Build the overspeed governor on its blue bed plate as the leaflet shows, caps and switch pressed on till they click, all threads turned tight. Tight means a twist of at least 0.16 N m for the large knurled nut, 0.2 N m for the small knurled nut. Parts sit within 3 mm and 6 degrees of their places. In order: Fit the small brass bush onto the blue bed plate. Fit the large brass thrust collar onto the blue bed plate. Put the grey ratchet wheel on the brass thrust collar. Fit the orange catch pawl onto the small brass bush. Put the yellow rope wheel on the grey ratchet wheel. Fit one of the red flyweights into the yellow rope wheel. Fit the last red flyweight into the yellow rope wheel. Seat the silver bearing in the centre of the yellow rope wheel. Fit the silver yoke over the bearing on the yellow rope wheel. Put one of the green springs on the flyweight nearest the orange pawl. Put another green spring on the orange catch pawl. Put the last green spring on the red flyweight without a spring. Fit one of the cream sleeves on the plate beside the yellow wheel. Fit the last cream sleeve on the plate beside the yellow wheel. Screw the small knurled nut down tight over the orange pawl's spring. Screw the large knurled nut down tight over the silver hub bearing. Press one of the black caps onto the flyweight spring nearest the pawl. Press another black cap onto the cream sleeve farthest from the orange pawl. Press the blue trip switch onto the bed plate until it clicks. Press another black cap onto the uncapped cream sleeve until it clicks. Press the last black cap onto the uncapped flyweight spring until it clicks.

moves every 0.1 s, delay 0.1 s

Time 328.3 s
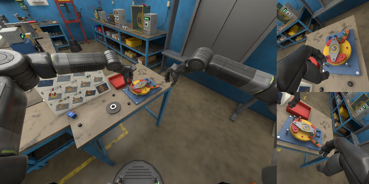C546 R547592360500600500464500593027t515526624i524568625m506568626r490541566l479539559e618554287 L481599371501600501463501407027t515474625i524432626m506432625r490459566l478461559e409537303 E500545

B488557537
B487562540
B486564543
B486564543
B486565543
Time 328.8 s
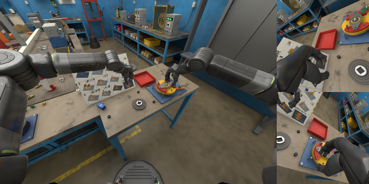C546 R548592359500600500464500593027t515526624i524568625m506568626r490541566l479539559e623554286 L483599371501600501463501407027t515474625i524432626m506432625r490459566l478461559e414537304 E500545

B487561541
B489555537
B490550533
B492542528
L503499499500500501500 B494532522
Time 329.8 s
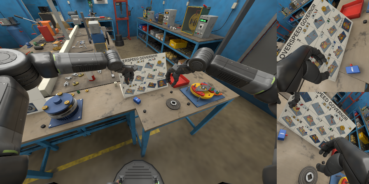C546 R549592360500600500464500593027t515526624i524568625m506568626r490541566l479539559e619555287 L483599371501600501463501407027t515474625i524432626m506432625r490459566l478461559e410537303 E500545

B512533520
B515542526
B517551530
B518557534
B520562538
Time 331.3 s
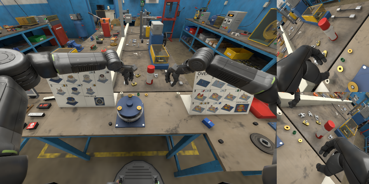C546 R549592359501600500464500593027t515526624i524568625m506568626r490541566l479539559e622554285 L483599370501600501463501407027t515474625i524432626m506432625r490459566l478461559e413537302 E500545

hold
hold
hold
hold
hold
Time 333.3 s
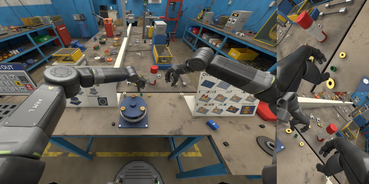C546 R548592360500600500464500593027t515526624i524568625m506568626r490541566l479539559e617554287 L504627380500600499452499412032t515477625i524430626m506429625r490459566l478461559e431554311 E500545

hold
hold
hold
hold
L499506499
L499513499
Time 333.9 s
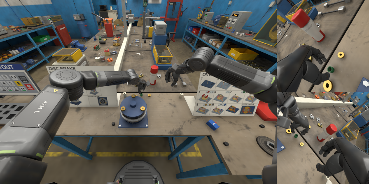C546 R548592360500600500464500593027t515526624i524568625m506568626r490541566l479539559e618554287 L505630380500600500452500412032t515477625i524430626m506429625r490459566l478461559e434557312 E500545

L499517498
L499515499
L499513499
L499509498500501500500t500496500i500503500m500503500
L499505498t500494500i500506500m500505500
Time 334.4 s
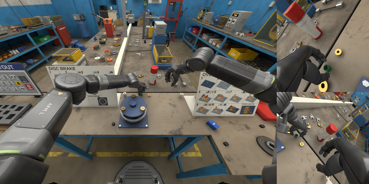C546 R548592360500600500464500593027t515526624i524568625m506568626r490541566l479539559e618554287 L504638380500600500452500412032t515477625i524430626m506429625r490459566l478461559e435562311 E500545

L499503499t500494500m500505500
Lt500494500i500506500m500505500
Lt500495500i500506500m500505500
Lt500495500i500506500m500505500
Lt500499500i500501500m500505500
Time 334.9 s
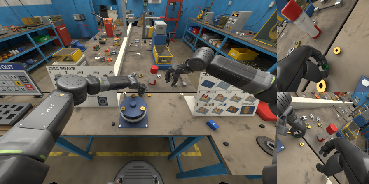C546 R548592360500600500464500593027t515526624i524568625m506568626r490541566l479539559e618554287 L504640380500600500451500413017t515469625i524438626m506437625r490459566l478461559e435564311 E500545

Lt501496499i499503499m500501499
Lt501490497i499505498m500503498r500500498l501500499
Lt501487496i499506498m500504498r500500497l501500497
Li499506498
Li499507498r500500497l500500497
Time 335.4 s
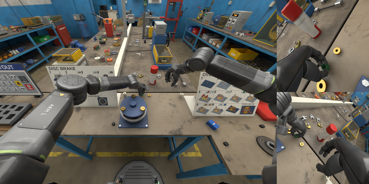C546 R548592360500600500464500593027t515526624i524568625m506568626r490541566l479539559e618554287 L504640380500600500451500413014t515467625i524439626m506438625r490459565l479461558e435564311 E500545

L499496499m499506498r500500497
L499491499t502489497l500500498e500492500
L499484499m500506497r500500497l501499498
L499478498t502488497l501499498
L499473498r499500497l500499498
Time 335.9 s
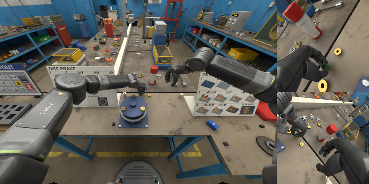C546 R548592360500600500464500593027t515526624i524568625m506568626r490541566l479539559e618554287 L504637380500600500451500413013t514467624i524440626m506439625r491460561l479460554e435561312 E500545

L499468499t502487496i498507498l500500498
L499461499r500499498l500499498
Re499500501 L499456499l500499499e496475499
L500450499r500499499
L499445499
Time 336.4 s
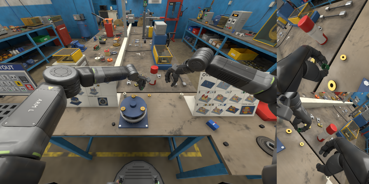C546 R548593360500600500464500593027t515526624i524568625m506568626r490541566l479539559e618555287 L505620380500600500451500413012t514467624i524439626m506439625r490459557l479459551e432552311 E500545

R490500501t500495500i500505500m500505500 L497441496r499499499
R475500504500499500500 L492435493e491468494
R457505508500498500500 L480444485e478467489
R444513511500497500500t500499500i500501500 L463461473t503487496i499509497m499506498r500499499
R436520513500496500500 L449480463t503486496m499507498
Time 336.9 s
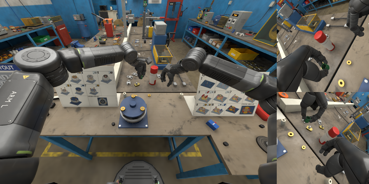C546 R539593362500600500462500593036t515521624i524572625m506572626r490541566l479539559e612555293 L501591378500600500451500413012t514466624i524439626m506439625r490458556l478458551e426536308 E500545

R433524514500496499500e452510533 L444492458i498509497
R434524514501496500500e449508530 L443499457m500506498
R435524513501496500500 L444500457
R437524513501495500500 L444501457499500501500e446505460
R437523513501495500500 L445499457e449505455
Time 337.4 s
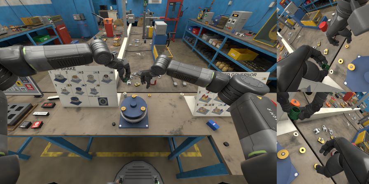C546 R508605368500600499456501590036t515521624i524572625m506573626r490541566l479539559e588559308 L476586357500600501451501413012t515466624i524440626m506440625r490457556l478458551e397532293 E500545

R437525514501496501500 L445501457e452509451
R439526513501496501500 L447503458e456515448
R449526511 L454507464e466516453
R464527508501498500500 L466514472
R483521505 L482515483
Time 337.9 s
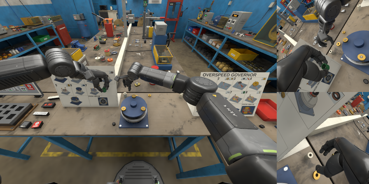C546 R477618375500600499449501586036t515521624i524572625m506573626r490541566l479539559e558566314 L450587337500600501451501413012t515466624i524440626m506440625r490457556l478458551e375538268 E500545

R496510502 L494509493
R502502501
hold
hold
R500507498
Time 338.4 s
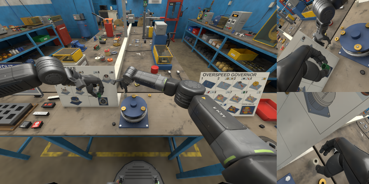C546 R472624376500600500449500586036t515521624i524572625m506573626r490541566l479539559e552569313 L445591333500600500451500413012t515466624i524440626m506440625r490457556l478458551e372541263 E500545

R500514498
R501519499
R502516500500499501500
R502514499
R502509499t500503500i500497500m500497500
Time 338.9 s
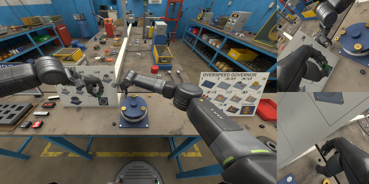C546 R472631376500600500448500586036t515521624i524572625m506573626r490541566l479539559e551573312 L445591333500600500451500413012t515466624i524440626m506440625r490457556l478458551e372541263 E500545

R501505498t500506500i500495500m500494500
R501503498i500495500
R501501499t500505500i500495500m500494500
Rt500504500i500495500m500494500
Rt500504500i500494500m500494500
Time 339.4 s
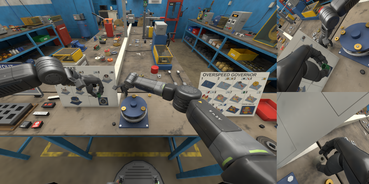C546 R472634376500600500448500585024t515527624i524567626m506566626r490541566l479539559e551575312 L445591333500600500451500413012t515466624i524440626m506440625r490457556l478458551e372541263 E500545

Rt500504500i500494500m500494500
Rt500499500i500494500m500499499
Rt500503499i500498499m500498498
Rt501510498i499497499m500496498r500500498l500500499
R501499499t501514496i499497498m500495498r500500497l500500497
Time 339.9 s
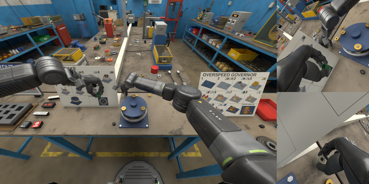C546 R472634376500600500448500585018t515528625i524560626m506562625r490541566l479539559e551575312 L445591333500600500451500413012t515466624i524440626m506440625r490457556l478458551e372541263 E500545

Rt501512497l501500497
R501496499i499495498m500494498r500500497
R501492499r500500497l501501498
R502486498l500500498
R504481497r500500497l500500498
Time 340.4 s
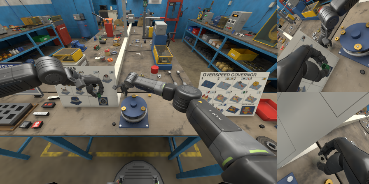C546 R472633376500600500448500585016t515530624i524561625m506562625r490541562l479540556e551574312 L445591333500600500451500413012t515466624i524440626m506440625r490457556l478458551e372541262 E500545

R508476497l500500498e511486503
R511472496e514483504
R515468495r500501497l500501498
R518465493
R521460492
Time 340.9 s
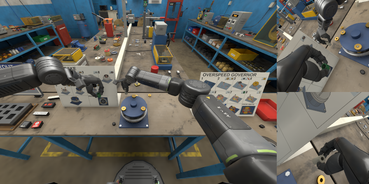C546 R476622375500600500448500585016t515530624i524561625m506562626r490541559l479540553e557568314 L445591333500600500451500413012t515466624i524440626m506440625r490457556l478458551e372541262 E500545

R523456491t501512496i499493498m500493497r500501498l500501499
R522462492t501514496m500492497
R520474492t501515496r500501499
R515488494r500501499 Li498510497m501505498
R507495497
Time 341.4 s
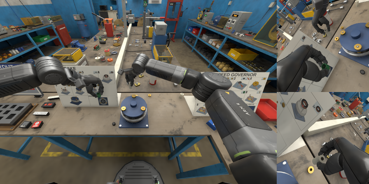C546 R486604372500600500448500585015t515531624i524561625m506561625r490542556l478542551e570560314 L445591333500600500451500413012t515466624i524440626m506440625r490457556l478458551e371541263 E500545

Ri498493498
hold
hold
hold
B498494496
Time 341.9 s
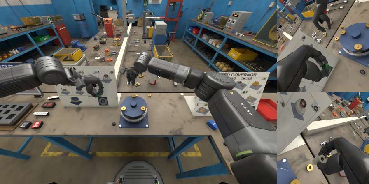C546 R488603371500600500448500585015t515531624i524561625m506562626r490543556l478542551e571560313 L444591333500600500451500413012t515467624i524440626m507440625r490457556l478458551e372541262 E500545

B495484489
L504498498 B490473482
B486462474
R507498497 B483453468
B480445463
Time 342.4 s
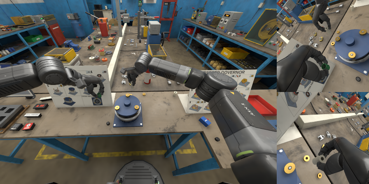C546 R489603371500600500448500585015t515531624i524561625m506562626r490543556l478542551e574560313 L446592332500600500451500413012t515467624i524440626m507440625r490457556l478458551e374541262 E500545

B477440460
B475436456
B476437456
B476437456
B477440459
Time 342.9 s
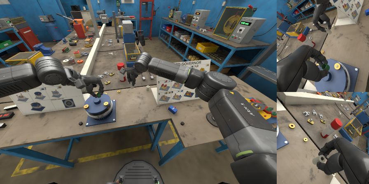C546 R488603371500600500448500585015t515531624i524561625m506562626r490543556l478542551e575560311 L445591333500600500451500413012t515467625i524440626m507440625r490457556l478458551e375541263 E500545

B479444462
B482452467
B485460472
B489470479
B494481487
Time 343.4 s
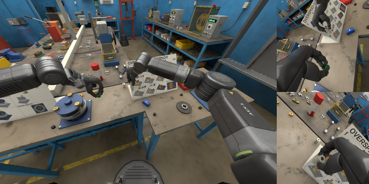C546 R487603371499600500448500585015t515531624i524561625m506562626r490543556l478542551e569560314 L444591333499600500451499413012t515467625i524440626m507440625r490457556l478458551e370541263 E500545

B498491494
B501492494
B504484488
B506471479
B508459471
